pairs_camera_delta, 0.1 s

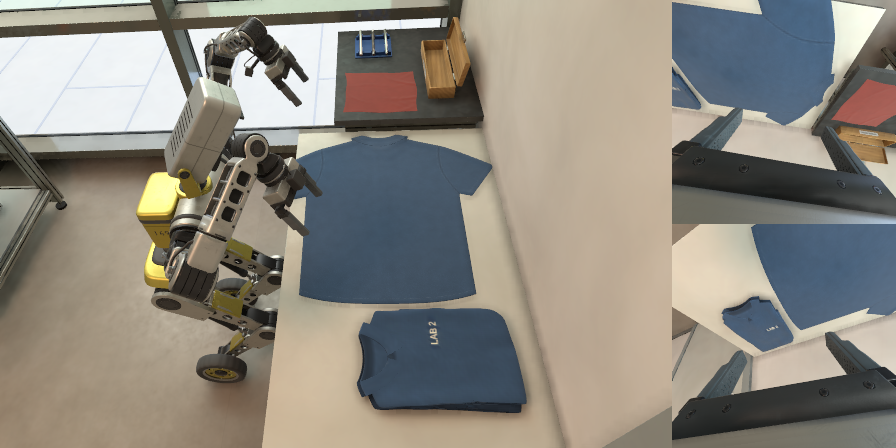R -60 -31 1058, 56 60 57, 23 -77 60, 110. L -105 -399 1354, 57 56 60, 13 -78 61, 110. Base. Camera 1959, -6 -62 -78

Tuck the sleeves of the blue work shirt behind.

L: position x=-1 y=-2 z=+3 rotation rx=-0.8 ry=-0.6 rz=-0.7 | base forward=+0 left=+0 turn_left=+0.0
